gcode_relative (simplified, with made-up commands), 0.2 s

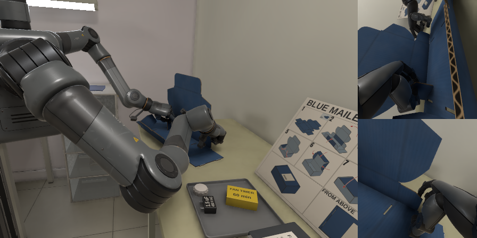R 630 -94 28, 13 35 -93, 98 6 16, 29, tips 17 15 108, 27 78 109, 6 44 75, -13 40 67. L 599 168 40, 62 19 -76, -58 76 -29, 0, tips 13 -37 105, 24 -50 109, 6 -45 64, -14 -43 57. Base. Camera 74 -711 407, 52 79 -32, 84 -53 4

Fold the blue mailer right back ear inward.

T1 G91 G1 X-12.8 Y2.0 Z-5.0 A0.0 B0.0 C0.0 S29.0
T2 G91 G1 X-0.1 Y0.4 Z0.7
